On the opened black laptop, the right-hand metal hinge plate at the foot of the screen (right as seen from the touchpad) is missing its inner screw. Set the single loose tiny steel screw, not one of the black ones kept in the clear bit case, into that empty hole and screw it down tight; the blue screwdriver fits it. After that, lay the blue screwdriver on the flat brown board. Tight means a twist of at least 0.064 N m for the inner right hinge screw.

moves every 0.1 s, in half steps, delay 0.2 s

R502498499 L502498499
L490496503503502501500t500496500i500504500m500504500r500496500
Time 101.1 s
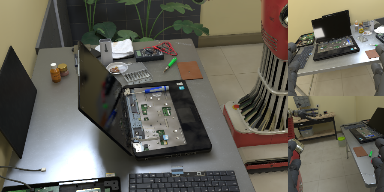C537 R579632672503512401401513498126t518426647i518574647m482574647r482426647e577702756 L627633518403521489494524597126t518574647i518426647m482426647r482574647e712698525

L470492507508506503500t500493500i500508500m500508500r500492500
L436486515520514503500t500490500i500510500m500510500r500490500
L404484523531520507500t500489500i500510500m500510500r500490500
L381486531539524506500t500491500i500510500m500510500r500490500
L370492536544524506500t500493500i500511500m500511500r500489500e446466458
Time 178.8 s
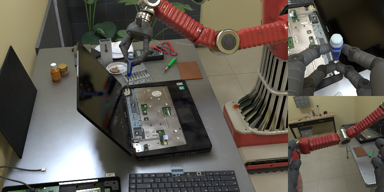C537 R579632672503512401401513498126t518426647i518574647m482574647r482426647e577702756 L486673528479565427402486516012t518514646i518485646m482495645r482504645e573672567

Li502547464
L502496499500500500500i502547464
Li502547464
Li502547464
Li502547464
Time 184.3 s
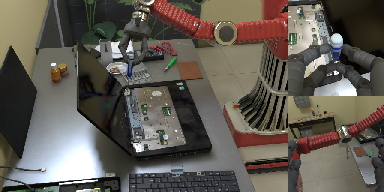C537 R579632672503512401401513498126t518426647i518574647m482574647r482426647e577702756 L486673528480565426402486514012t518514646i518485646m482495645r482504645e572669570

L501500497i502547464
L500502500i502547464
L502504499500508500500i502547464
L504502500497518499500i502547464
L510502497495532498500i502547464
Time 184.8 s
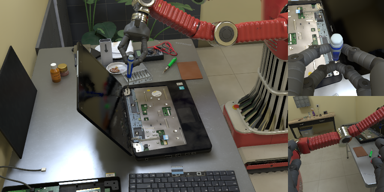C537 R579632672503512401401513498126t518426647i518574647m482574647r482426647e577702756 L486674527479565427402486516012t518514646i518485646m482495645r482504645e572671569

L511502499495544498500i502547464
L514502497492558497500i502547464
L513502495489566497500i502547464e545570422
L515502494488574495500i502547464
L513502491488576495500i502547464
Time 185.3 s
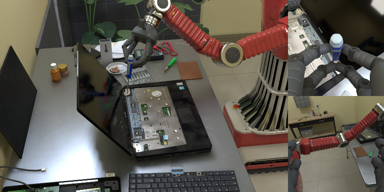C537 R579632672503512401401513498126t518426647i518574647m482574647r482426647e577702756 L487674527451561438418490556012t519514646i518485646m482495645r482504645e580690554

L511500490488576495500i502547464
L510500488488578495500i502547464
L507500487488578495500i502547464e545506440
L507498487488578495500i502547464
L503498485490576494500i502547464
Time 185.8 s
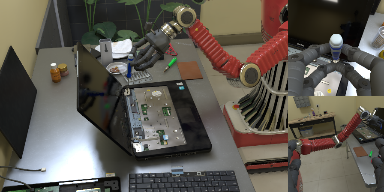C537 R579632672504512401401513498126t518426647i518574647m482574647r482426647e577702756 L489675526423559475471502596012t519514646i518485646m482495645r482504645e593698537

L502498486490576494500i502547464
L499498485490576494500i502547464
L496498484489574497500i502547464
L495498487491568496500i502547464
L496498488491558496500i502547464
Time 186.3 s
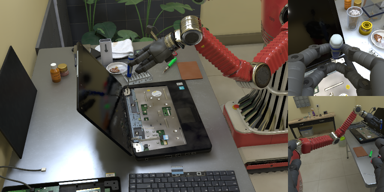C537 R579632672503512401401513498126t518426647i518574647m482574647r482426647e577702756 L489675524425562522537512592012t519514646i518485646m482495645r482504645e595688531

L496498493492546497500i502547464
L497498495495532498500i502547464
L500494496497518499500i502547464
L501488497i502547464
L503486501500496500500i502547464
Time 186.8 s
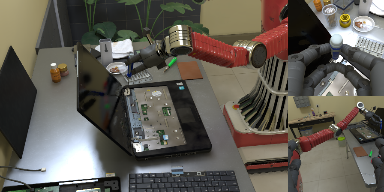C537 R579632672503512401401513498126t518426647i518574647m482574647r482426647e577702756 L489674522439565545568515571012t518514646i518485646m482495645r482504645e589669535

L504488503500488500500i502547464
L506494503503476501500i502547464
L506496503505464502500i502547464
L506494508508452503500i502547464
L506494512509440504500i502547464
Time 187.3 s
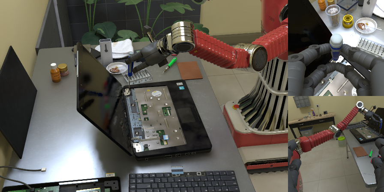C537 R579632672503512401401513498126t518426647i518574647m482574647r482426647e577702756 L489673523431564533553514584012t518514646i518485646m482495645r482504645e592678532

L507496514512432505500i502547464
L504496516514422506500i502547464
L502496517514416506500i502547464
L497498520514408506500i502547464
L494498519516400505500i502547464
